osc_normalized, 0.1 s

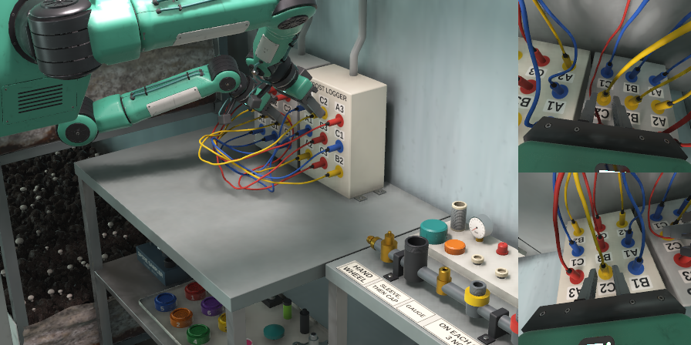R 739 -16 1067, 64 1 -77, -2 100 0, 29. L 729 138 1003, 71 2 -70, -2 100 0, 29. Base. Camera -374 -1595 1800, 47 78 -42, 85 -53 -3

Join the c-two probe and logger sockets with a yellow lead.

[-0.078, -0.009, 0.056, 0.002, -0.005, 0.003, 0.48, -0.093, -0.001, 0.090, 0.000, 0.000, 0.000, 0.48, 0.000, 0.000, 0.000]
